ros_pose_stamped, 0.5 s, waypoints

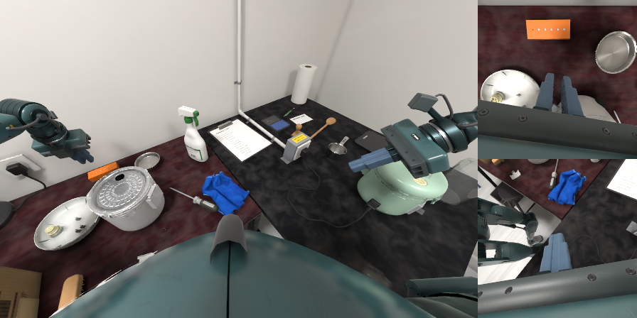R 336 -287 296, 11 70 -71, 99 -17 -1, 0. L 507 513 170, 19 11 -98, 33 -94 -4, 13. Base. Head -2 47. Camera 109 -3 580, 68 -3 -74, -4 -100 0
right_pose: {position: {x: 0.3358, y: -0.2872, z: 0.2956}, orientation: {x: -0.707, y: -0.595, z: -0.290, w: 0.249}}
right_gripper: {position: 0.0000}
left_pose: {position: {x: 0.5067, y: 0.5128, z: 0.1705}, orientation: {x: -0.980, y: -0.164, z: -0.104, w: 0.038}}
left_gripper: {position: 0.0130}
base: {forward: 0.0000, left: 0.0000, turn_left: 0.000}
head: {pan: -0.044, tilt: 0.827}

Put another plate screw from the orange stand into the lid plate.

right_gripper: {position: 0.0031}
left_pose: {position: {x: 0.5494, y: 0.5789, z: 0.1217}, orientation: {x: -0.885, y: -0.425, z: -0.160, w: 0.101}}
